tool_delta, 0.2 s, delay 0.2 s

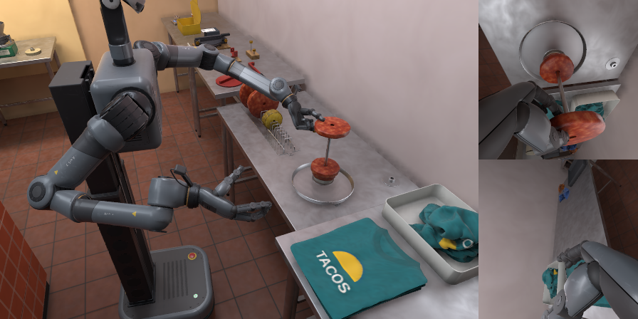R 22 576 629, 83 -8 55, 53 42 -74, 96, tips 17 -13 122, 29 106 123, 6 107 125, -18 107 121. L 299 679 1102, 79 -8 -61, 8 -97 23, 6, tips 16 -31 123, 25 -61 125, 6 -45 64, -14 -43 57. Base. Camera 1775, -1 61 79, 100 2 0

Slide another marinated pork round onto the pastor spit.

R500500500 L508462496499500500494t505481494i498519492m500500500r500500500 B500500500
